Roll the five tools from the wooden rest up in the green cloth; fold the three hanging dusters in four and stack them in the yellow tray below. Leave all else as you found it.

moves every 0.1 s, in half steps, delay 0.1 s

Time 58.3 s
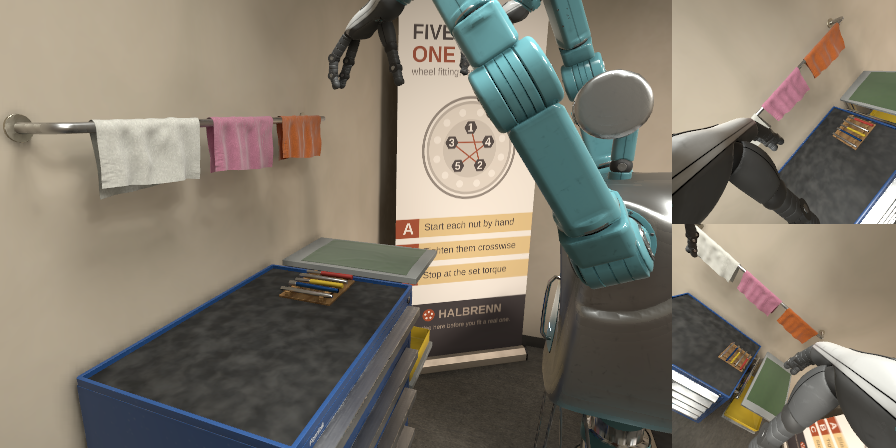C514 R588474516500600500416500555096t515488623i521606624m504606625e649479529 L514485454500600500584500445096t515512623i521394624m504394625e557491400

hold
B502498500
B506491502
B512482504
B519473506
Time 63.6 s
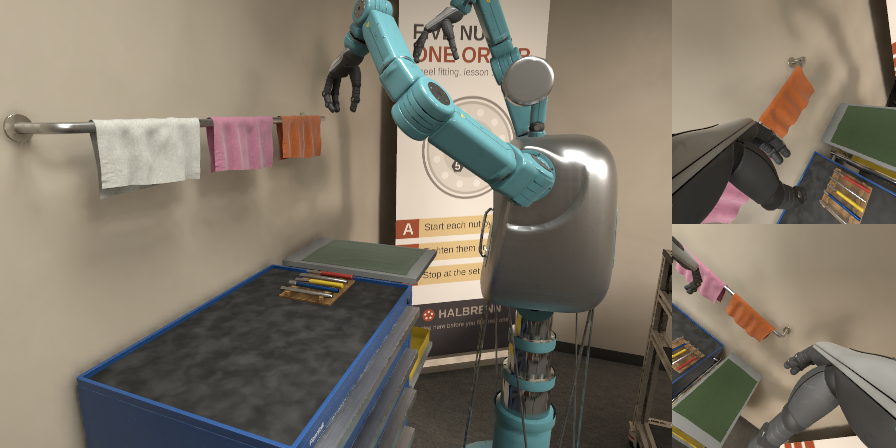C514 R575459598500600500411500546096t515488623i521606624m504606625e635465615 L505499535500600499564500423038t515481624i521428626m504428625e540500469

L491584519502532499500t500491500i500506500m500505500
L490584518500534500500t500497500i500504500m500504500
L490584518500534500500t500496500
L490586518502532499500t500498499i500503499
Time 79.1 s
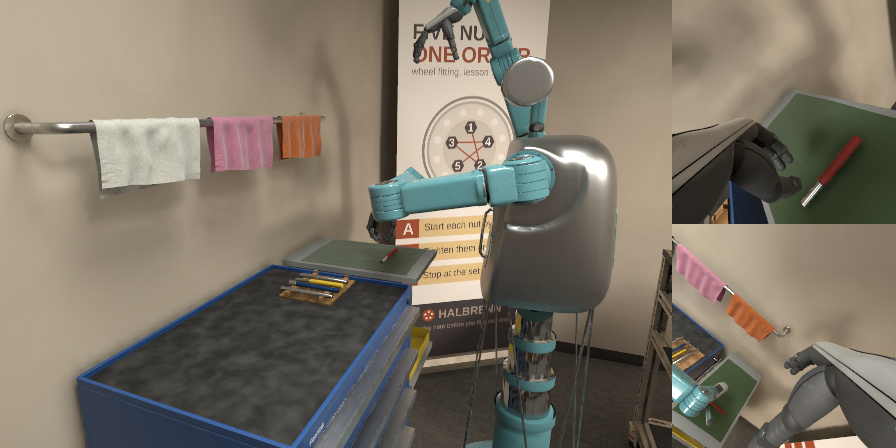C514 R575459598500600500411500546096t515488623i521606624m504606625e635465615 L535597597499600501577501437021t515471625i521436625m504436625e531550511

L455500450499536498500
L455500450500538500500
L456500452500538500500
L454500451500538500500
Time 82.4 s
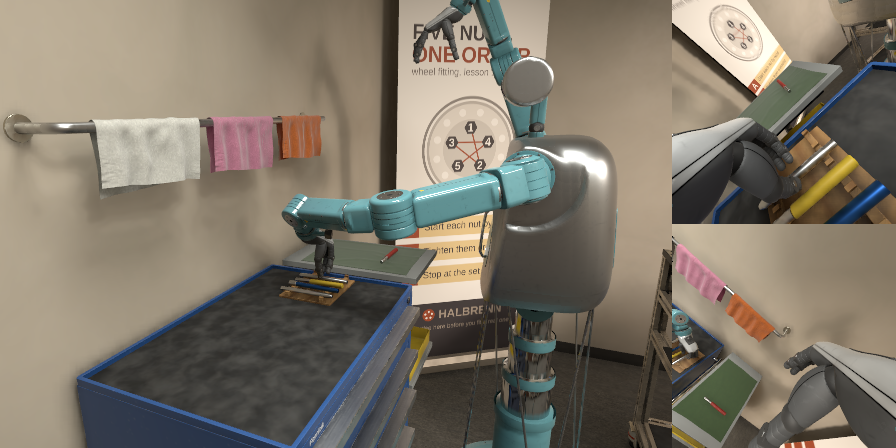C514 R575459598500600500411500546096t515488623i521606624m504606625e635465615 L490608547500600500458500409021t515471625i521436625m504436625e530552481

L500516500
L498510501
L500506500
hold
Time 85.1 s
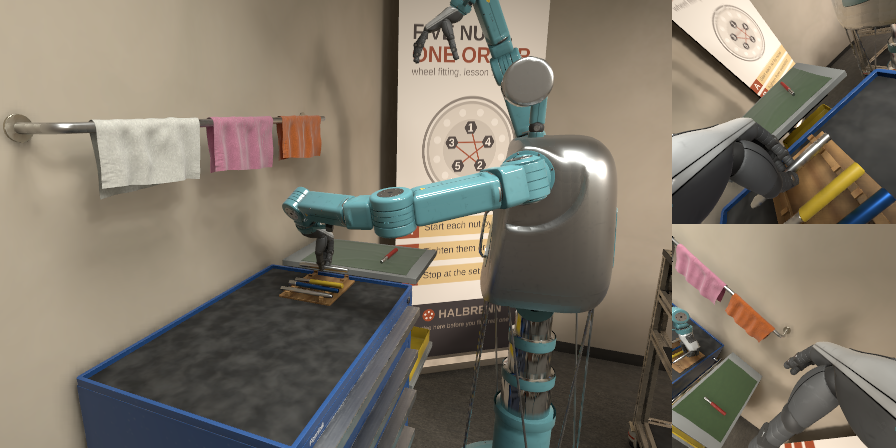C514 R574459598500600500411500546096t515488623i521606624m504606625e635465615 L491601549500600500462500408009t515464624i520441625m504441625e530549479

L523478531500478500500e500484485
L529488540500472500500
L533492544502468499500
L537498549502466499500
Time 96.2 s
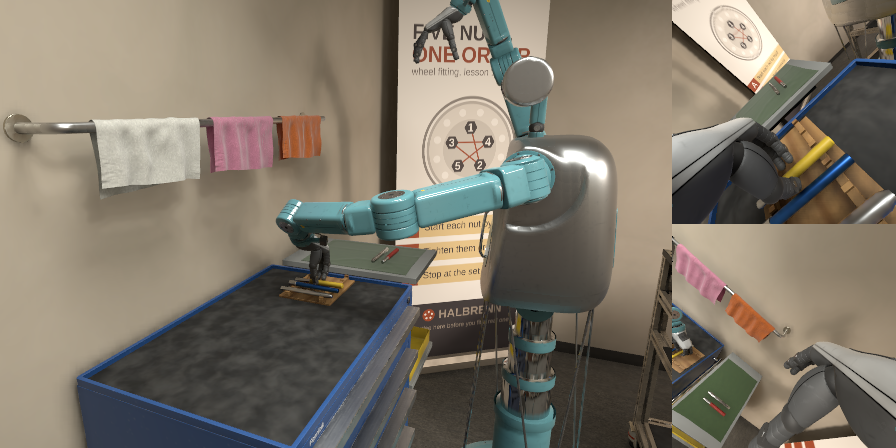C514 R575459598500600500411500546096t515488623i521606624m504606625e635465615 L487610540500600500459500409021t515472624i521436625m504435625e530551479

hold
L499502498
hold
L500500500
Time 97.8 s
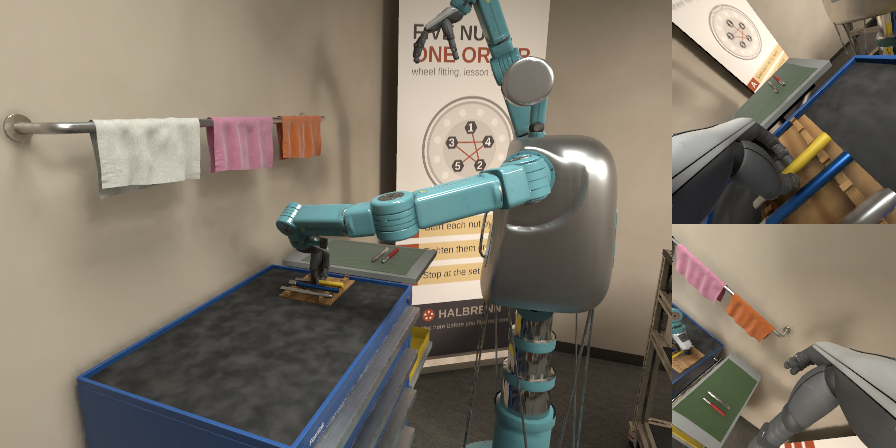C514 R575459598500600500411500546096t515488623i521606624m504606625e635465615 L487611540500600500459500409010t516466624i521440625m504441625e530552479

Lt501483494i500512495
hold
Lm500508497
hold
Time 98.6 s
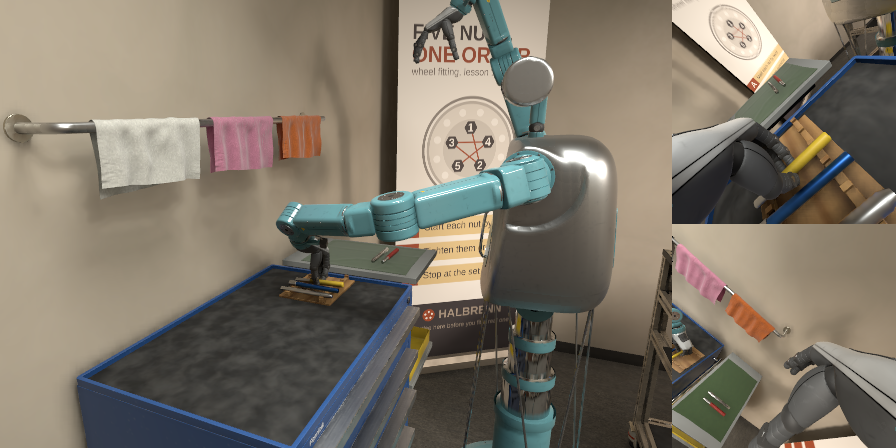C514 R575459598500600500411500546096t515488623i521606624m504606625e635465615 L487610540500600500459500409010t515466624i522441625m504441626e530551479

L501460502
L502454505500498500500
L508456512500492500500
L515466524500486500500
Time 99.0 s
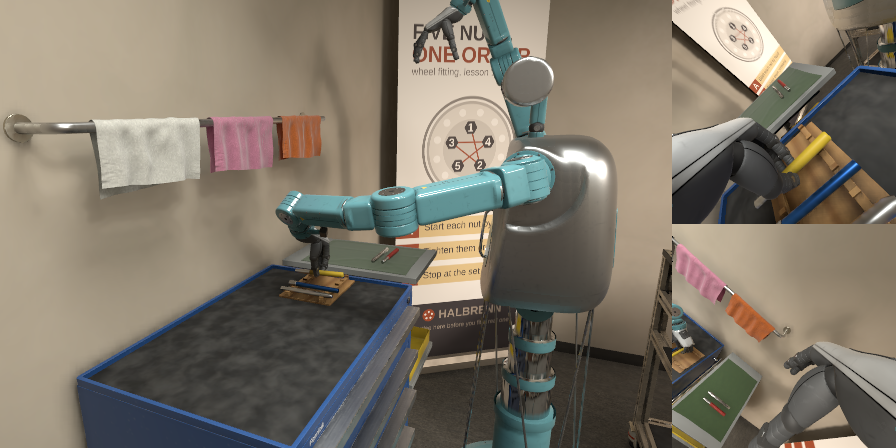C514 R575459598500600500411500546096t515488623i521606624m504606625e635465615 L487602540500600500460500408010t515466624i522441625m504441626e530547476

L521478537500478500500e502484484
L527490549499470498500
L532498556500466500500
L533502559500464500500i499510497
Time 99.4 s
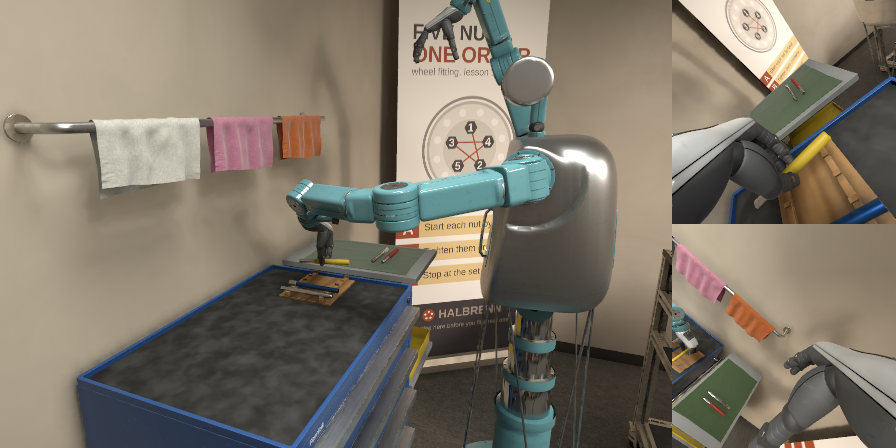C514 R575459598500600500411500546096t515488623i521606624m504606625e635465615 L492598549500600499477499403010t515466624i522441625m504441626e531545474

L534502561502462499500
L534502561502462499500
L534502561502462499500e495486513
L534500561500462500500e492478521
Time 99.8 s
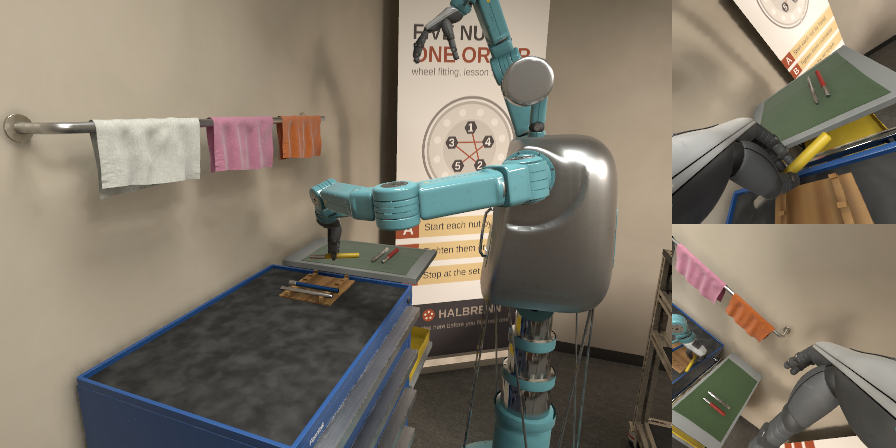C514 R575459598500600500411500546096t515488623i521606624m504606625e635465615 L499598562500600499504499400010t516466624i522441625m504441626e530543475

L534502561500462500500
L534502561502462499500
L534502561502462499500
L534500561500462500500
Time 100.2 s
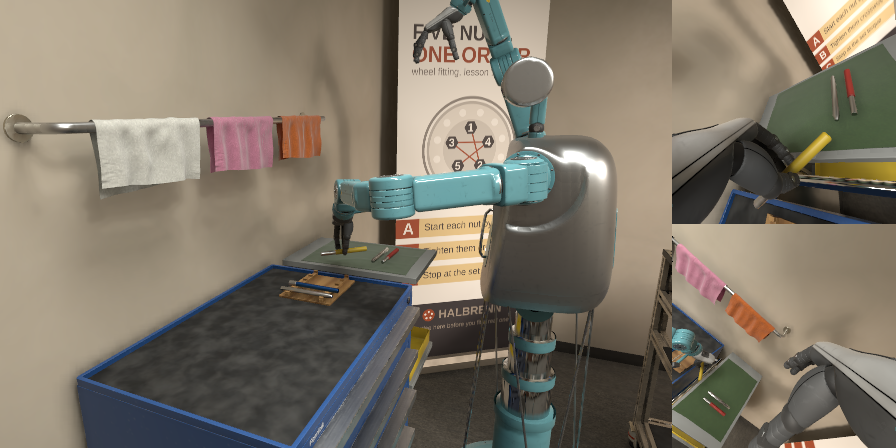C514 R575459598500600500411500546096t515488623i521606624m504606625e635465615 L507599575500600500531500405010t516466624i522441625m504441626e528541483

L534500561501462502500
L534502561501462502500
L534502561500462500500
L534502561502462499500
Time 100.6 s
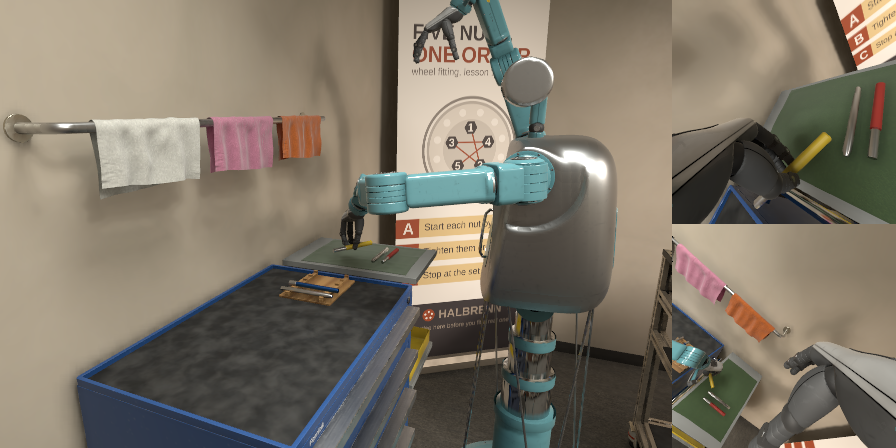C514 R575459598500600500411500546096t515488623i521606624m504606625e635465615 L514599588500600499556500417010t516466624i522441625m504441626e528542497

L534502561502462499500
L534502561500462500500e515502587
L534502561500462500500e521500589
L534502561500464500500e527502589
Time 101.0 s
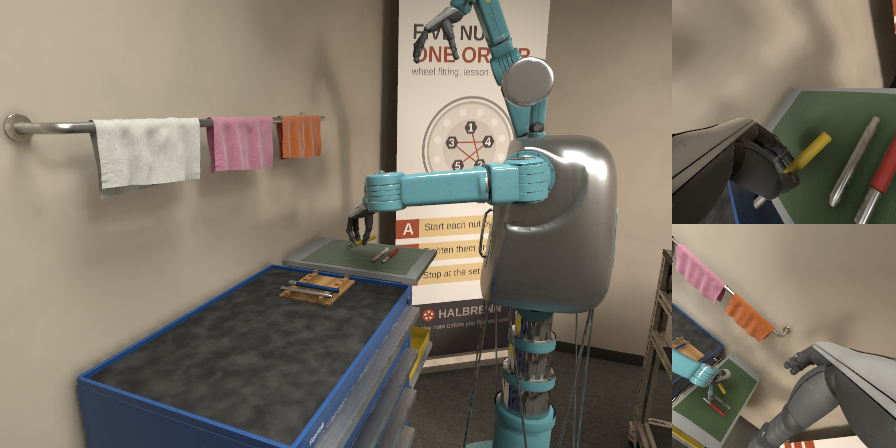C514 R575459598500600500411500546096t515488623i521606624m504606625e635465615 L521599601500600500577499436010t516466624i522441625m504441626e531543514

L531506554500468500500
L527510545501472502500
L518518531501480502500
L513526518500488500500
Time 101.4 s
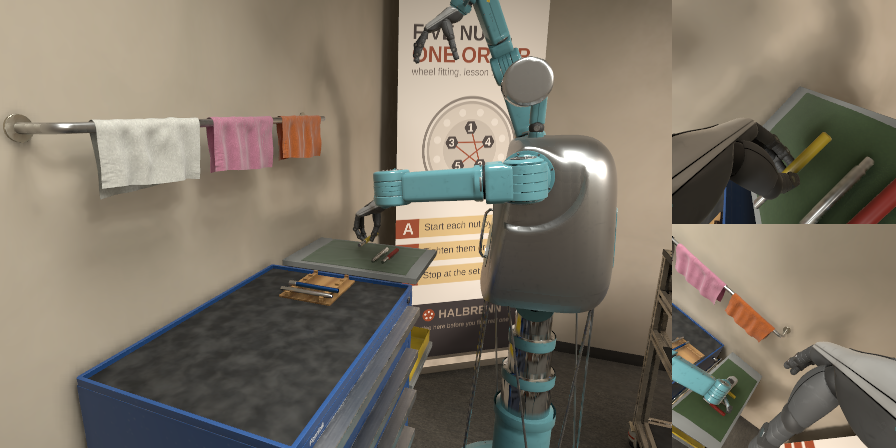C514 R575459598500600500411500546096t515488623i521606624m504606625e635465615 L528601611500600500589500454010t516466624i522441625m504441626e537545529

L506532508500494500500
L503536503
L502536499
L504532498
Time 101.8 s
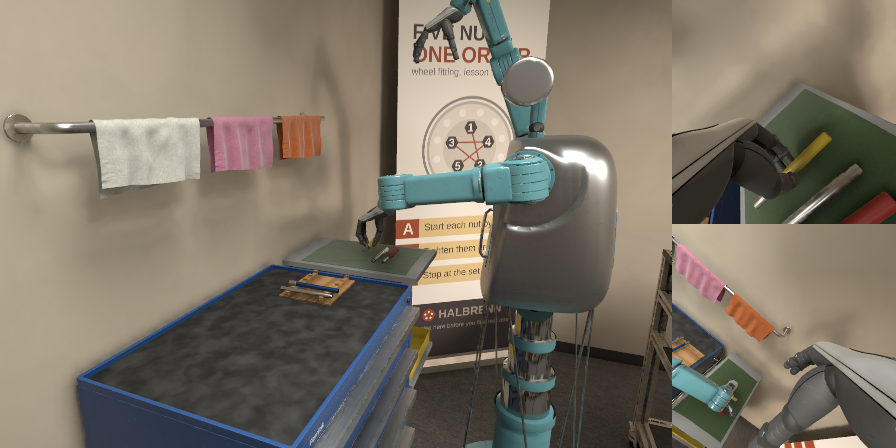C514 R575459598500600500411500546096t515488623i521606624m504606625e635465615 L529608613500600500591500458010t516466624i522441625m504441626e539550531

L505524498
L507518497
L507512497
L507506497
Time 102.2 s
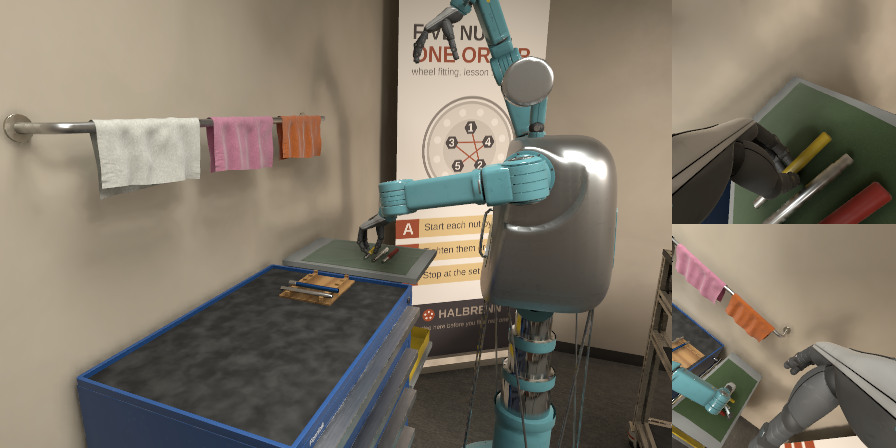C514 R575459598500600500411500546096t515488623i521606624m504606625e635465615 L530613613500600500591500458010t516466624i522441625m504441626e539552531

L508502494
L506500495
L505498498t501484495i499511496m500508496
L502494499
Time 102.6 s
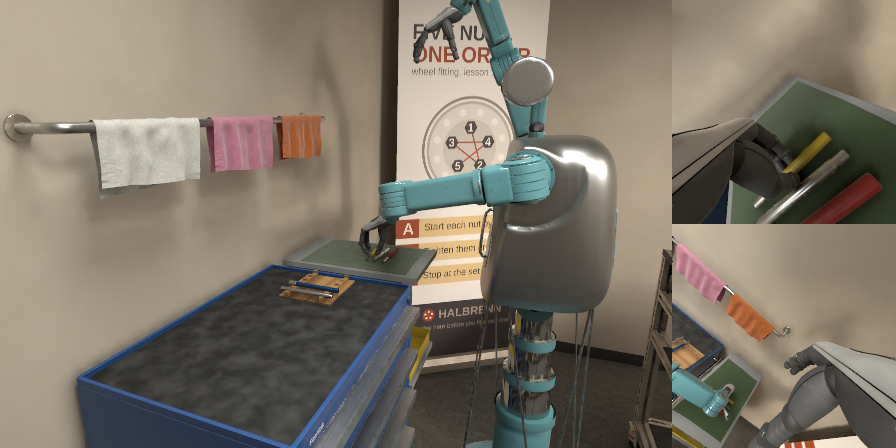C514 R575459598500600500411500546096t515488623i521606624m504606625e635465615 L531614612500600500591500458010t516466624i522441625m504441626e539553530

L502488499e498486505
L500484500
L502480499
L507482497
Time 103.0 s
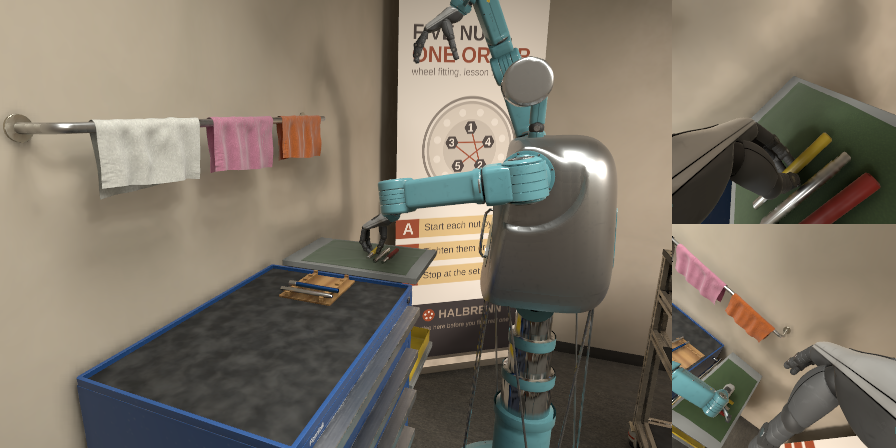C514 R575459598500600500411500546096t515488623i521606624m504606625e635465615 L532611612500600500591500458010t515466624i522442625m504442625e538550530

L516486493
L524490489
L527494488
L529498487
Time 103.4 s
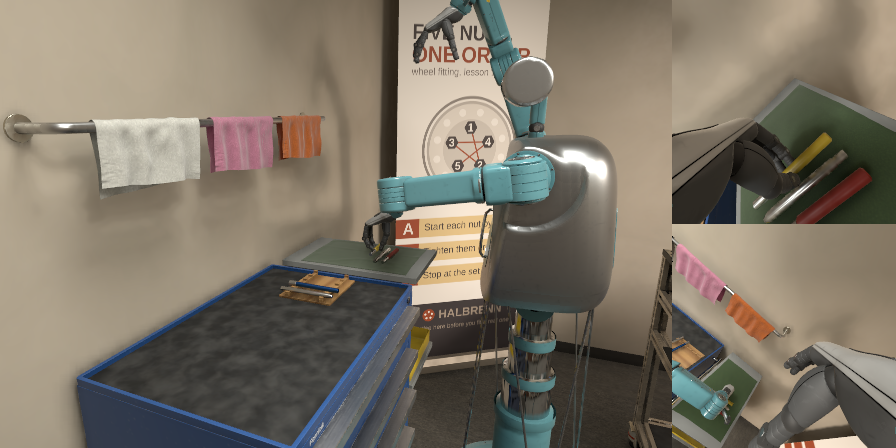C514 R575459598500600500411500546096t515488623i521606624m504606625e635465615 L536608610500600500591500458010t515466624i522442625m504442625e538549529

L529502487
L524504489
L516506493
L509508496
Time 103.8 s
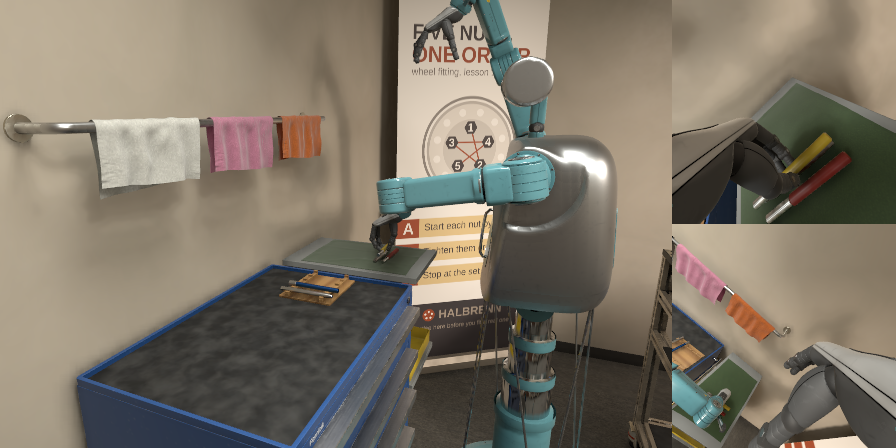C514 R575459598500600500411500546096t515488623i521606624m504606625e635465615 L541609607500600500591500458010t515466624i522442625m504442625e538550528

L505508498
L502508499
hold
hold
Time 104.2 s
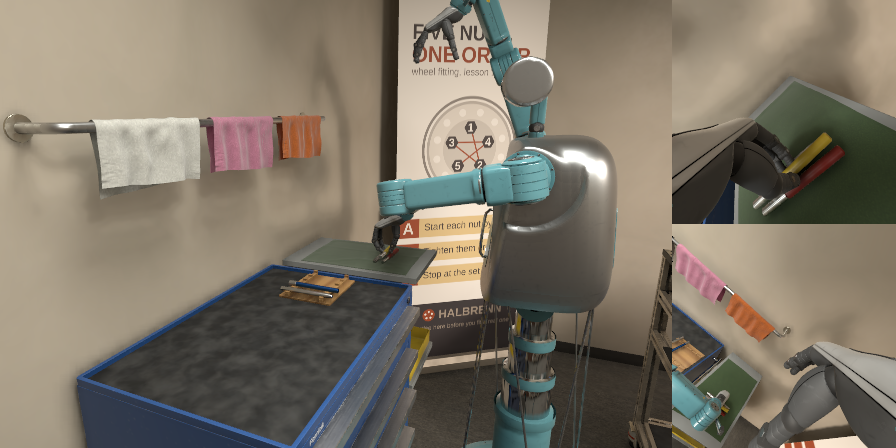C514 R575459598500600500411500546096t515488623i521606624m504606625e635465615 L542610607500600500591500458010t515466624i522442625m504442625e538551528

hold
Lt500490497i499506498m501504498
Lt500499500i500501500m500501500
Lt500501500i500499500m500499500
Lt500501500i500498500m500498500
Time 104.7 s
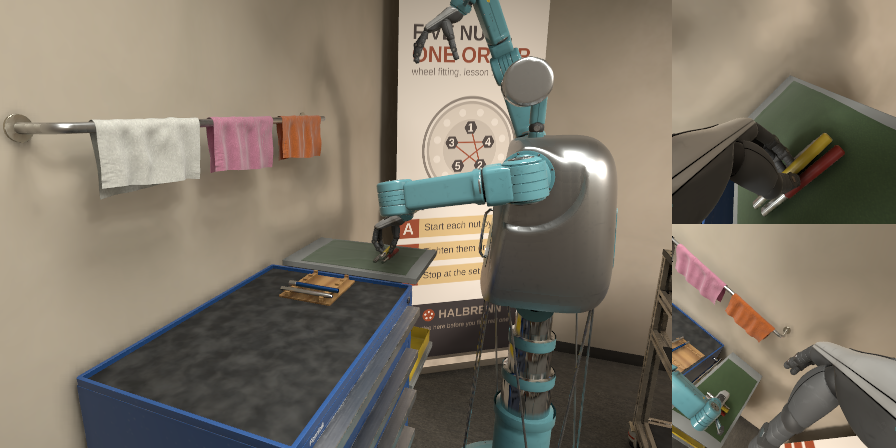C514 R575459598500600500411500546096t515488623i521606624m504606625e635465615 L542610607500600500591500458012t515468625i522441626m504441625e538551528

Lt500501500i500498500m500498500
Lt500502500i500497500m500497500
Lt500503500i500496500m500496500
Lm500496500
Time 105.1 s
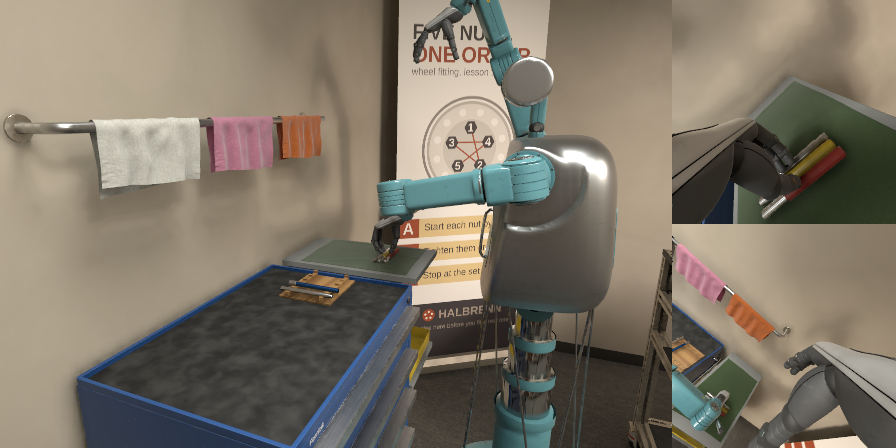C514 R575459598500600500411500546096t515488623i521606624m504606625e635465615 L542610607500600500591500458016t515469625i522438625m504439625e538551528

hold
hold
hold
hold
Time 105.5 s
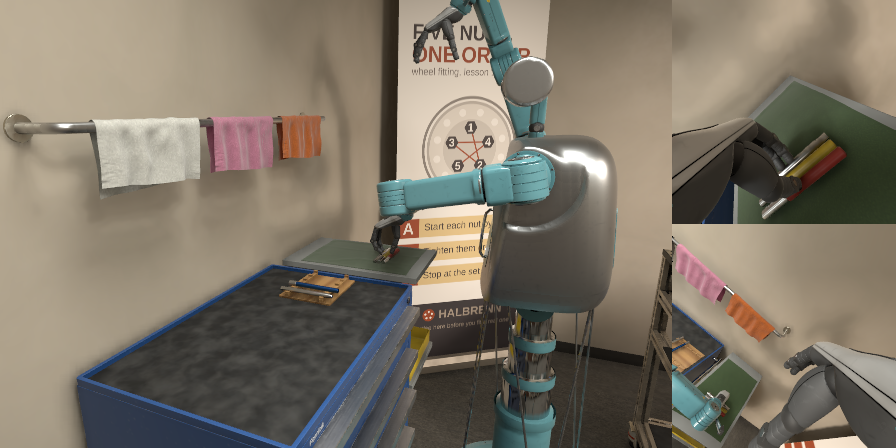C514 R575459598500600500411500546096t515488623i521606624m504606625e635465615 L542610607500600500591500458021t515471625i522436625m504435625e538551528

hold
hold
L500498500
L500492500
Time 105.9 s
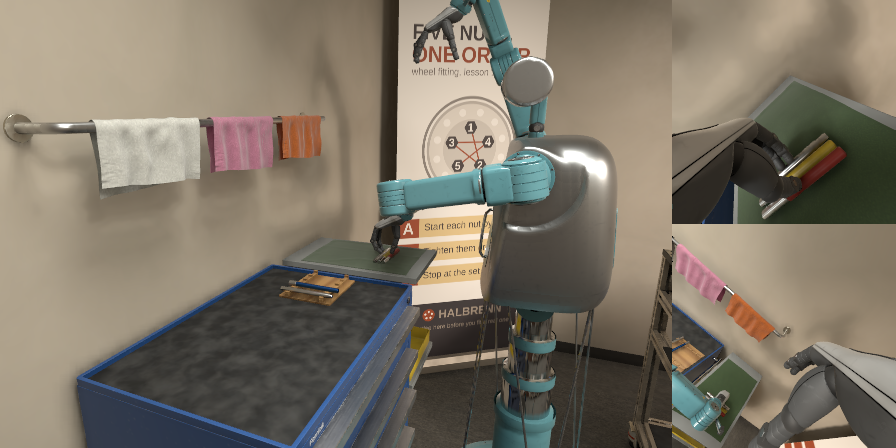C514 R575459598500600500411500546096t515488623i521606624m504606625e635465615 L542610607500600500591500458021t515471625i522436625m504435625e538551528

L500484500
L500480500
L500474500e496480502
L499468498
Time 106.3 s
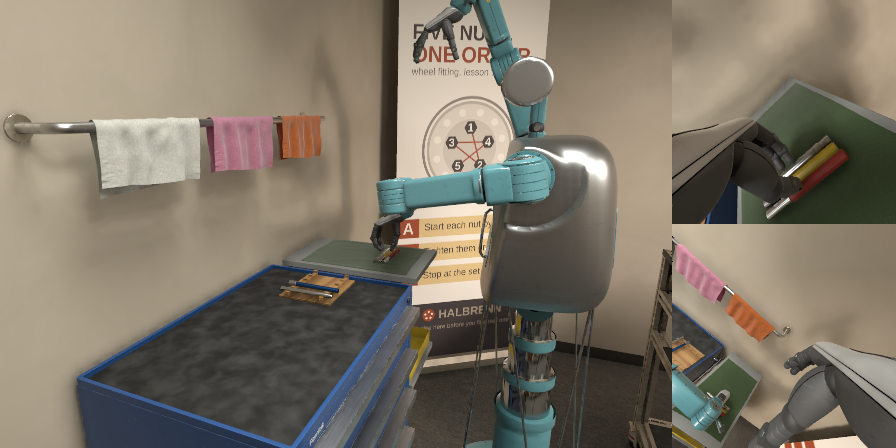C514 R575459598500600500411500546096t515488623i521606624m504606625e635465615 L542607607500600500591500458021t515471625i522436625m504435625e537549528

L494466492500504500500
L487468486500510500500
L481472478500516500500
L474478468500520500500
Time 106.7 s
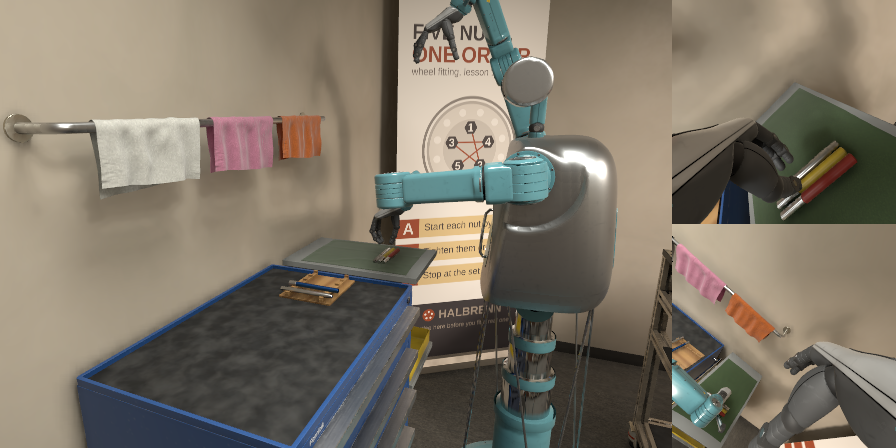C514 R575459598500600500411500546096t515488623i521606624m504606625e635465615 L540600605500600500589500454021t515471625i522436625m504435625e534545524

L468486458500524500500
L462492449500528500500
L457496445499534498500e477486411
L454498442499536498500e482484407
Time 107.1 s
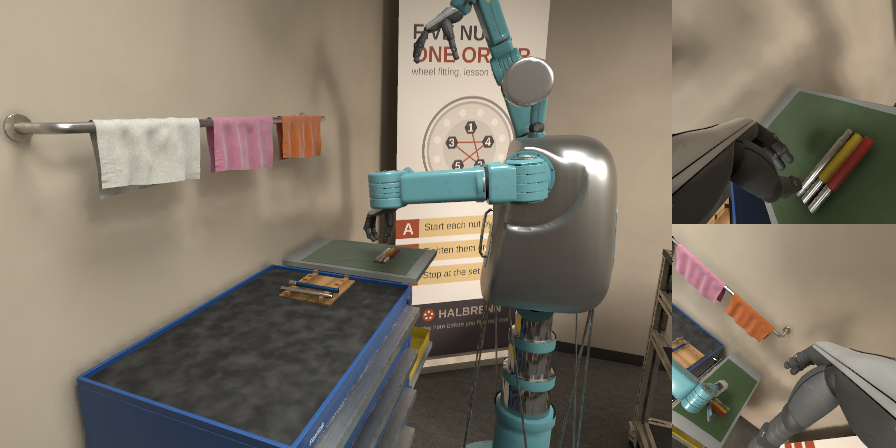C514 R575459598500600500411500546096t515488623i521606624m504606625e635465615 L533597596500600500578500438021t515471625i522436625m504435625e529542507

L453500440500536500500e489488408
L452500438500536500500
L452500438500536500500
L452502438500536500500
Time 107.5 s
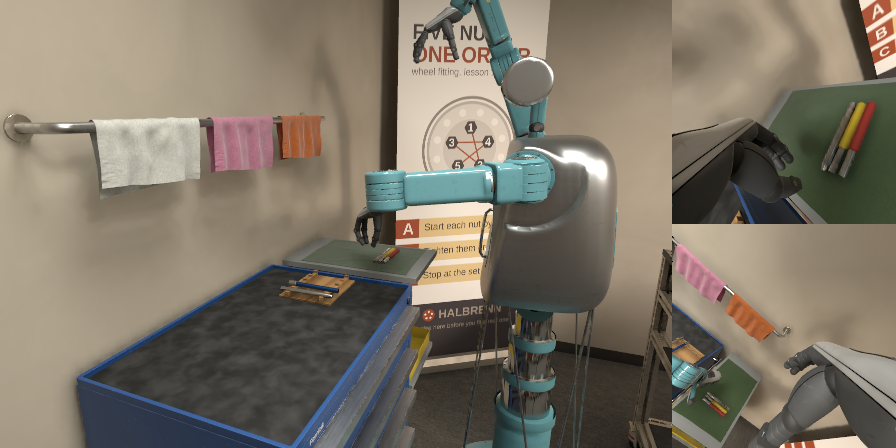C514 R575459598500600500411500546096t515488623i521606624m504606625e635465615 L523597583500600500559500419021t515471625i522436625m504435625e528540488

L453502440499536498500
L453500440497536499500
L453500440498538501500
L452500438500538500500
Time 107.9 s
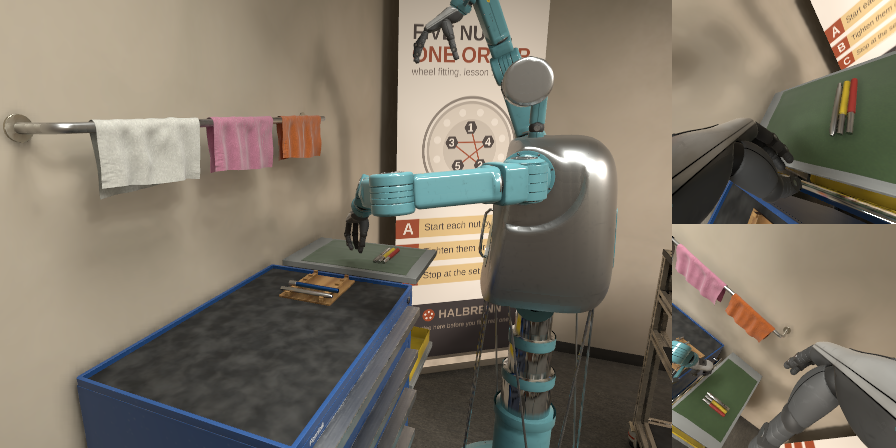C514 R575459598500600500411500546096t515488623i521606624m504606625e635465615 L513597570500600499536499407021t515471625i522436625m504435625e530539475

L452500438500536500500
L453500440500536500500
L453500440500538500500e508504479
L453500440500538500500
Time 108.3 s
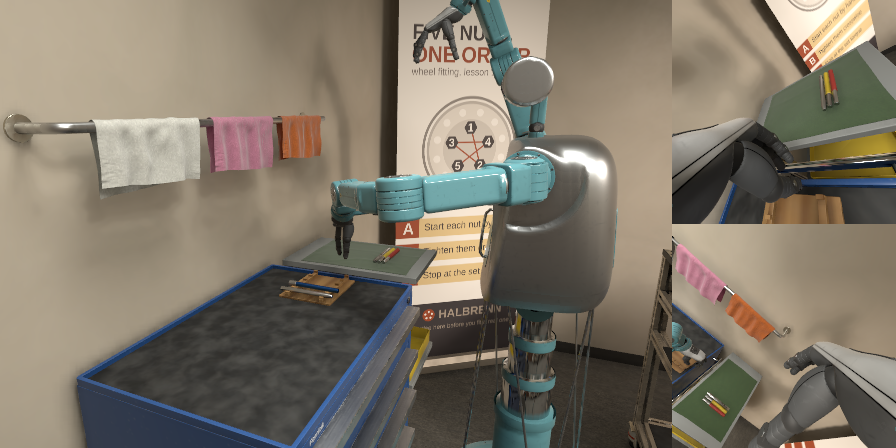C514 R575459598500600500411500546096t515488623i521606624m504606625e635465615 L503597557500600500510500400021t515471625i522436625m504435625e532540468

L453500440498538501500
L455502439498538501500
L457502443500536500500
L458504446500534500500
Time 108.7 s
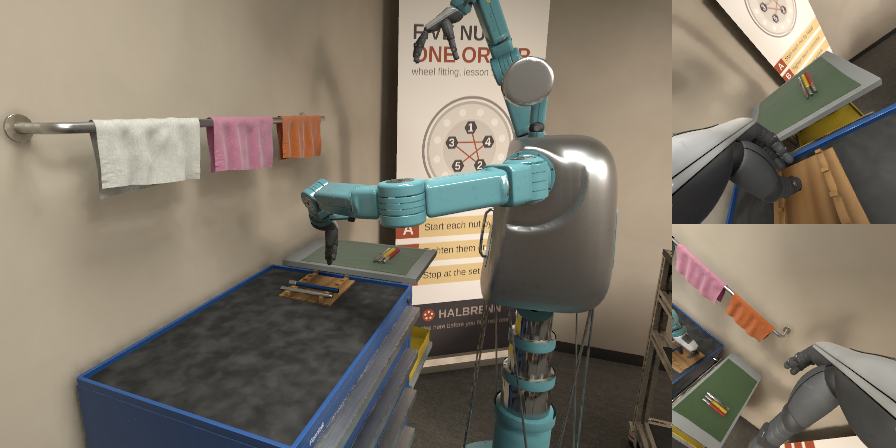C514 R575459598500600500411500546096t515488623i521606624m504606625e635465615 L493597544500600500482500402021t515471625i522436625m504435625e532543468

L463510453498530501500
L468514459498524501500
L477518469498518501500
L484520479500512500500
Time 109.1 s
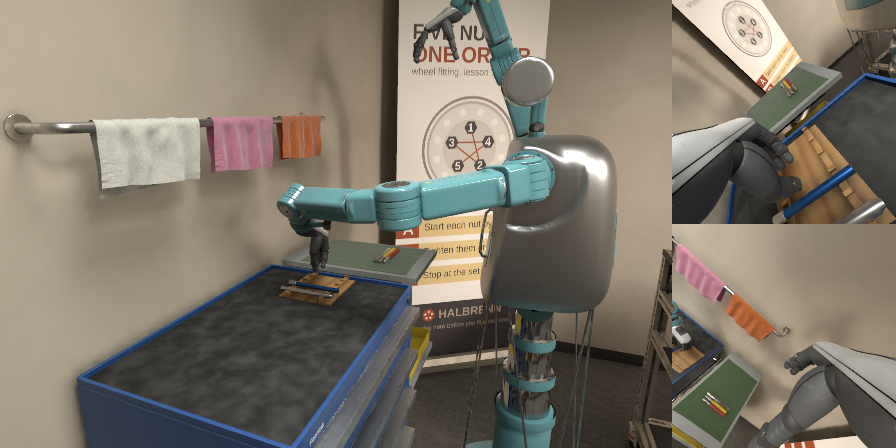C514 R575459598500600500411500546096t515488623i521606624m504606625e635465615 L485599534500600500463500407021t515471625i522436625m504435625e530545474

L490522487500508500500
L496520495
L499514498
L500510500498500501500
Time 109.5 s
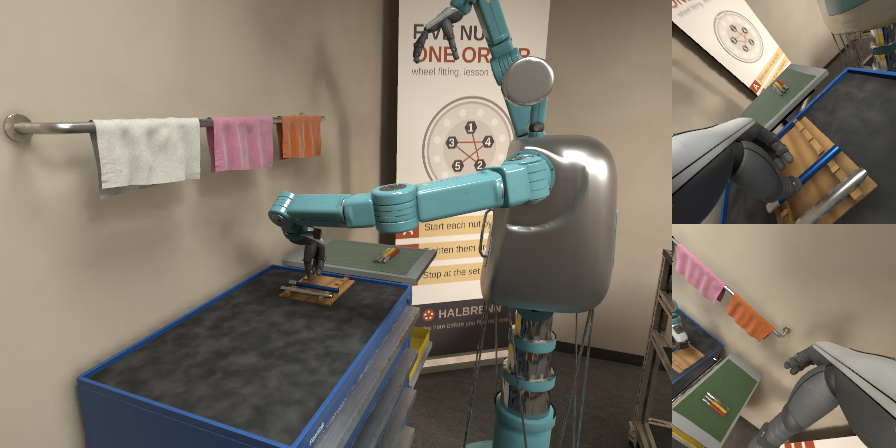C514 R575459598500600500411500546096t515488623i521606624m504606625e635465615 L484604532500600500458500409021t515471625i522436625m504435625e530547476

hold
L500502500
hold
hold
L500504500
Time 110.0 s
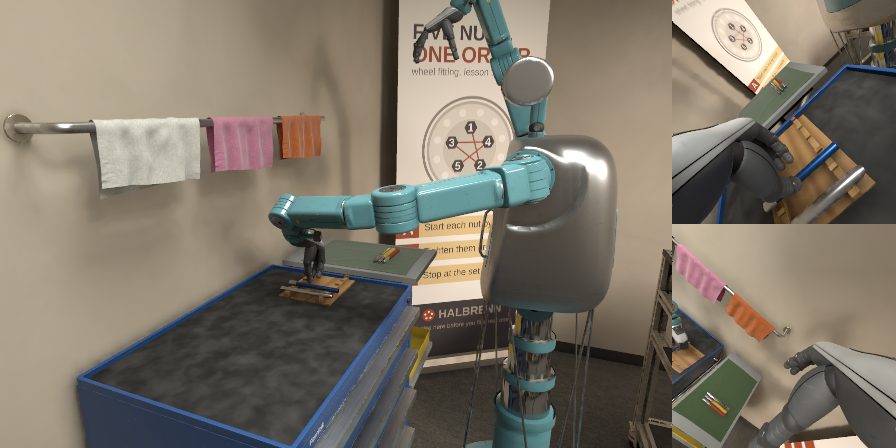C514 R575459598500600500411500546096t515488623i521606624m504606625e635465615 L484604532500600500458500409021t515471625i522436625m504435625e530547476

L500508500
L498514501
L498520501
L500522500
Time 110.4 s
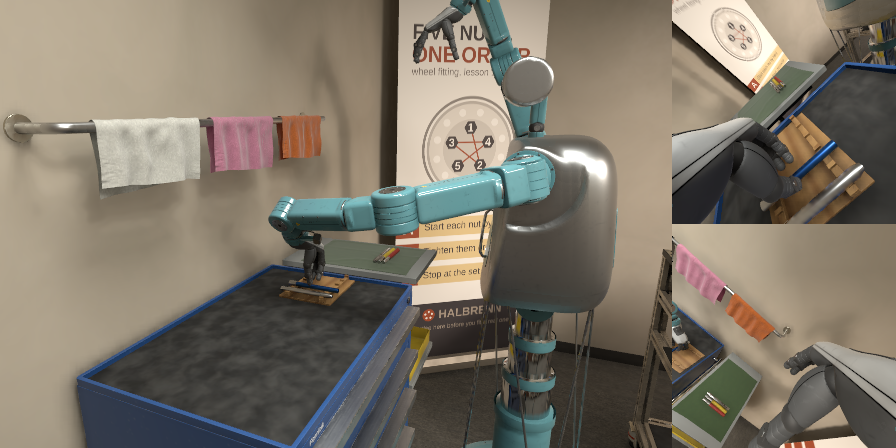C514 R575459598500600500411500546096t515488623i521606624m504606625e635465615 L484607532500600500458500409021t515471625i522436625m504435625e530549477

L499520498e500502504
L499516498
L498510501
L500506500
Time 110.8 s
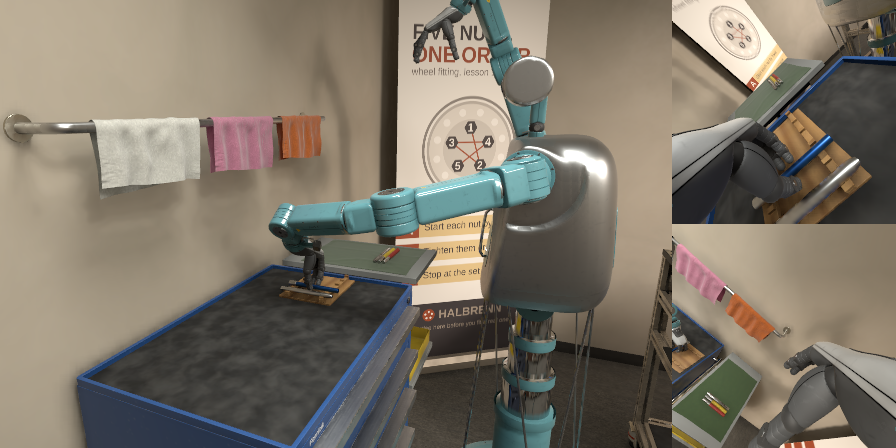C514 R575459598500600500411500546096t515488623i521606624m504606625e635465615 L483611532500600500458500409021t515471625i522436625m504435625e530549478

L500502500
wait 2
Lt500493500i499505500m500505500
hold
Lt500493500i500505500m500505500
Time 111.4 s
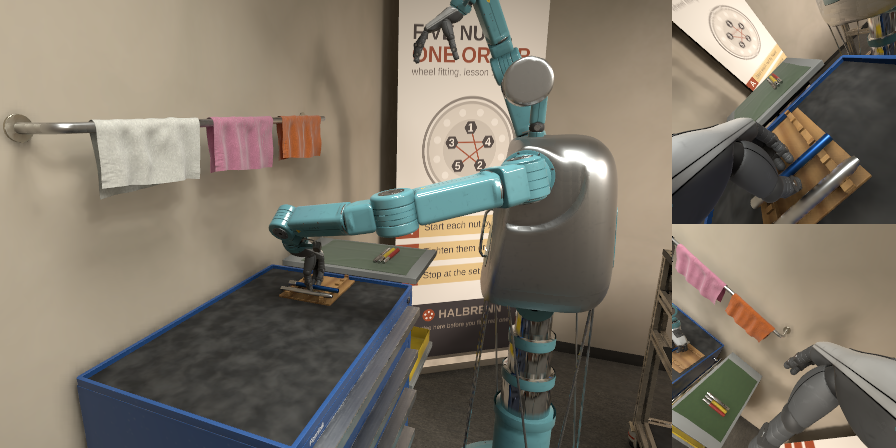C514 R575459598500600500411500546096t515488623i521606624m504606625e635465615 L483611532500600500458500409016t515469625i521438626m504437625e530549478

Lt500494500i500506500m500505500
Lt500499500i500501500m500506500
Lt500494498i500503499m500502499
Lt501486495i499507497m501502498
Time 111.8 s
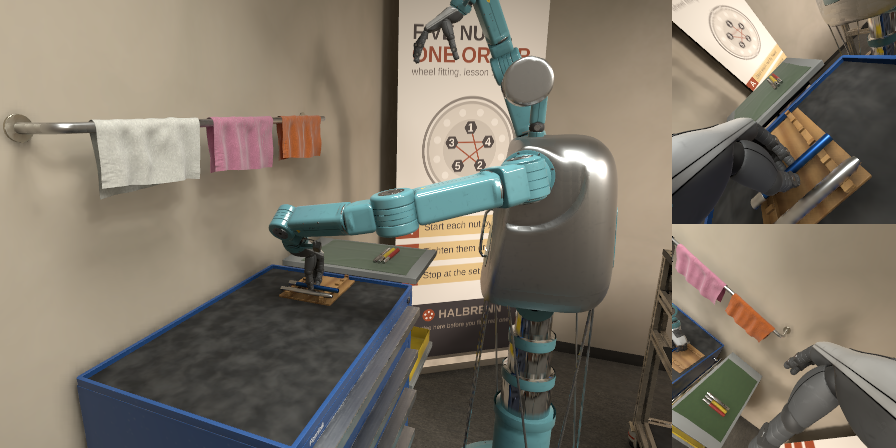C514 R575459598500600500411500546096t515488623i521606624m504606625e635465615 L483611532500600500458500409010t515466626i521441626m504442626e530549478

Lt502479492i499511496m501504497
Li499512495
Lt502481493i500513495m500507497
hold
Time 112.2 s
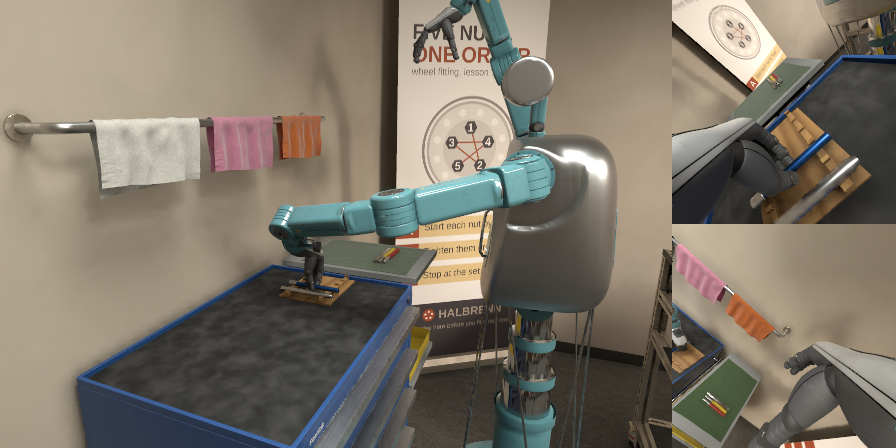C514 R575459598500600500411500546096t515488623i521606624m504606625e635465615 L483611532500600500458500409008t515463624i521441625m504441625e530549478

hold
L500496500
L500490500
L500482500
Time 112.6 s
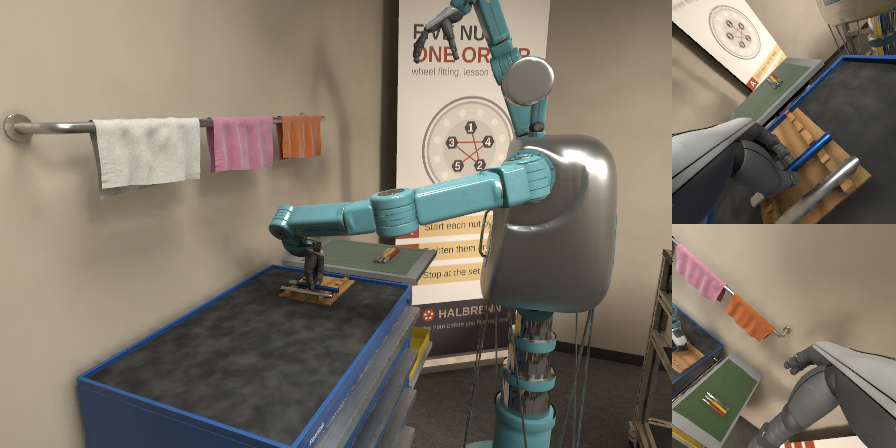C514 R575459598500600500411500546096t515488623i521606624m504606625e635465615 L483611532500600500458500409008t515464624i522441625m504441625e530549478

L500474500
L502466504502498499500
L505462506502496499500
L512464512500492500500
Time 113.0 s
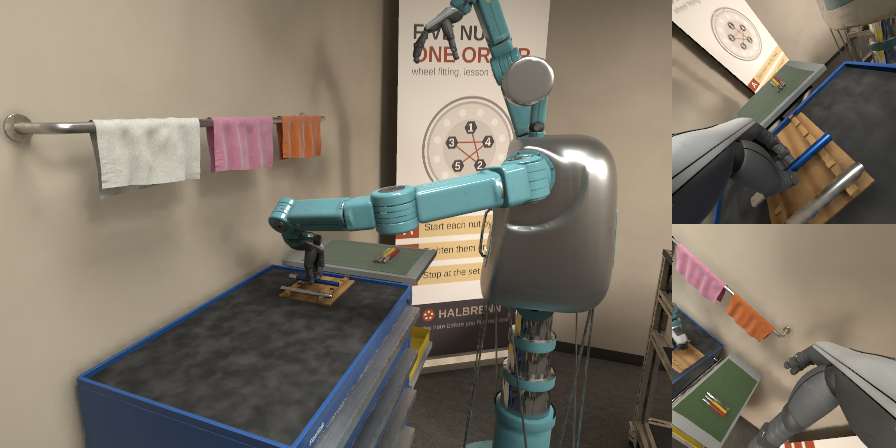C514 R575459598500600500411500546096t515488623i521606624m504606625e635465615 L484605532500600500459500409008t515464624i522441625m504441625e530546476

L517466523500488500500
L526472532500482500500
L532480541500476500500
L539488548500470500500e508482470
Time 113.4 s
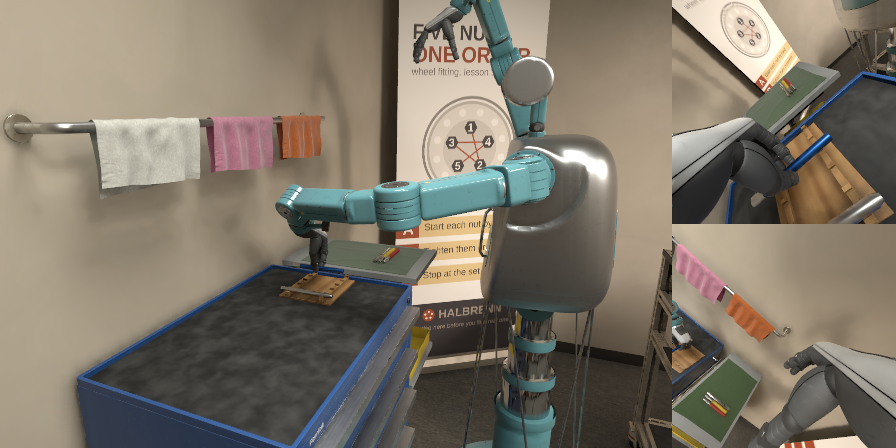C514 R575459598500600500411500546096t515488623i521606624m504606625e635465615 L488598538500600500469500405008t515464624i522441625m504441625e531544470

L545492556502464499500
L551496560502462499500
L552498562500464500500
L550498563500464500500
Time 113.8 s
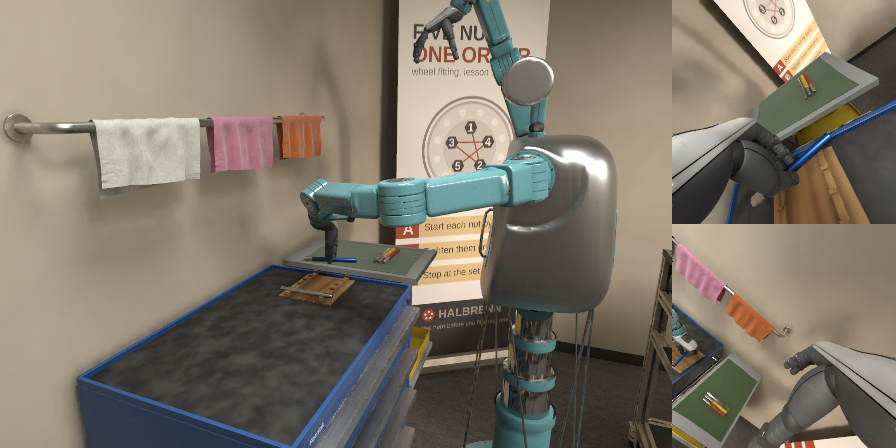C514 R575459598500600500411500546096t515488623i521606624m504606625e635465615 L498597550500600500494500400008t515464624i522441625m504441625e532541467

L550498563502462499500
L550498563502462499500
L552500562501462497500
L550498561501462497500e488484541
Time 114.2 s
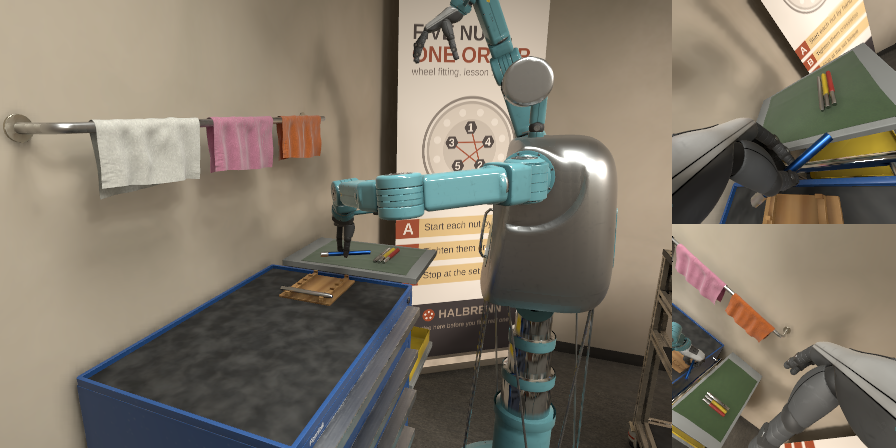C514 R575459598500600500411500546096t515488623i521606624m504606625e635465615 L509597563500600500521500402008t515464624i522441625m504441625e530538472

L550498561500462500500
L550498563500462500500
L550498563502462499500
L550498563503460501500
